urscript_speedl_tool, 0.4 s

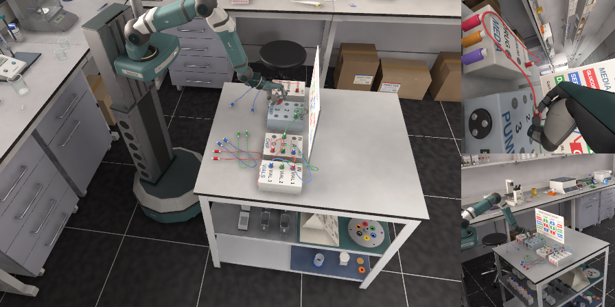R 197 1065 1223, 35 84 -42, 91 -20 35, 2, tips 18 34 106, 18 57 108, 7 44 64. Base. Camera 1173, -4 76 65, 100 5 0

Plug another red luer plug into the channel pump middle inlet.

speedl(in_tool([-0.007, 0.017, -0.021, 0.00, 0.40, 0.57]), a=5)
rq_move(255)
set_thumb([0.000, 0.000, 0.000])
set_index([0.000, 0.000, 0.000])
set_middle([0.000, 0.000, 0.000])
set_base([0.000, 0.000, 0.000])
